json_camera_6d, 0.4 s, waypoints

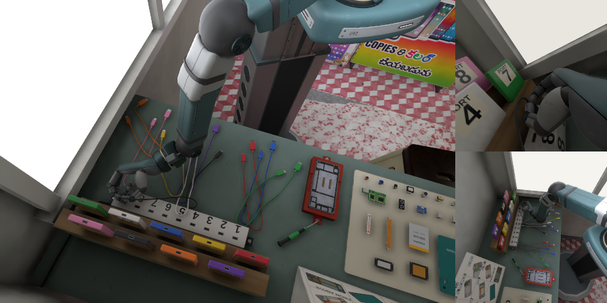R -279 131 738, -33 92 -20, -94 -32 8, 0, tips 18 38 105, 19 51 107, 7 44 69. Base. Camera 1599, 7 -45 -89
{"arm": {"position": [-0.279, 0.131, 0.738], "rotation": [-0.010, -0.214, -0.977, -0.944, -0.319, 0.080], "gripper": 0.000, "thumb": [0.018, 0.038, 0.105], "index": [0.019, 0.051, 0.107], "middle": [0.007, 0.044, 0.069]}, "base": [0.000, 0.000, 0.000]}

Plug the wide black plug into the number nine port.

{"arm": {"position": [-0.278, 0.135, 0.749], "rotation": [-0.015, -0.212, -0.977, -0.944, -0.319, 0.084], "gripper": 0.000, "thumb": [0.020, 0.052, 0.097], "index": [0.023, 0.037, 0.098], "middle": [0.007, 0.044, 0.066]}, "base": [0.000, 0.000, 0.000]}
